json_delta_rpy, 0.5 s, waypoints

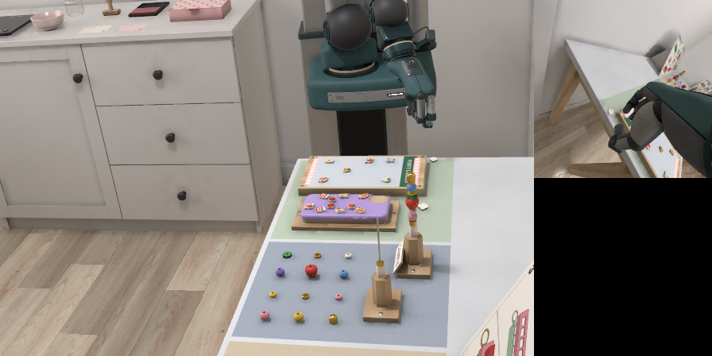R 452 149 61, 2 0 -100, 95 32 2, 15, tips 17 25 106, 17 68 108, 6 44 74. Camera 1908 85 733, -87 -16 -46, -11 99 -12

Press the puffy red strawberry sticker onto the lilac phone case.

{"arm": {"position": {"x": 14.7, "y": 6.4, "z": 0.3}, "rotation": {"roll": -8.5, "pitch": -5.9, "yaw": 13.2}, "grip": 0.14, "thumb": {"thumb_x": 0.4, "thumb_y": 1.1, "thumb_z": -0.1}, "index": {"index_x": -0.5, "index_y": -1.6, "index_z": -0.2}, "middle": {"middle_x": 0.8, "middle_y": -0.1, "middle_z": 0.5}}}
